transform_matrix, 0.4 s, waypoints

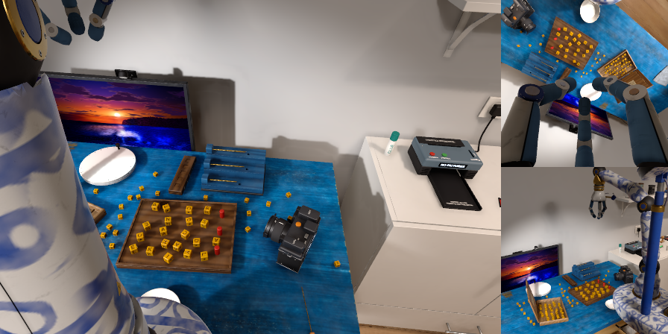R 385 107 584, 0 0 -100, 0 100 0, 25, tips 0 -21 147, 18 10 147, -18 10 147. Base. Camera -20 -138 731, 73 2 -68, 6 -100 3
matrix: -1.000 0.000 0.000 0.385 0.000 1.000 0.000 0.107 0.000 0.000 -1.000 0.584; gripper: 0.025; thumb: 0.000 -0.021 0.147; index: 0.018 0.010 0.147; middle: -0.018 0.010 0.147
base: 0.000 0.000 0.000

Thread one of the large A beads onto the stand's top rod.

matrix: -1.000 0.001 0.000 0.385 0.001 1.000 0.000 0.107 0.000 0.000 -1.000 0.584; thumb: 0.000 -0.021 0.146; index: 0.018 0.011 0.147; middle: -0.018 0.011 0.147
base: 0.053 0.025 -0.012
